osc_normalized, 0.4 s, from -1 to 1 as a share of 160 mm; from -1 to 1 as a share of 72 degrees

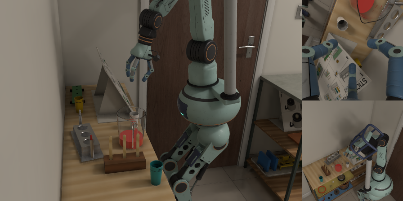R 344 172 254, 26 4 -96, 97 1 26, 66, tips 0 -41 147, 36 20 147, -36 20 147. Base. Camera 576 1390 697, -22 -89 -41, -97 23 3

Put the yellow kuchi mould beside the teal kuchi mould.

[0.271, -0.243, 0.368, 0.042, 0.008, -0.259, 0.06, 0.000, 0.000, 0.000, 0.000, 0.000, 0.000, 0.000, 0.000, 0.000, 0.000, 0.000, 0.000]
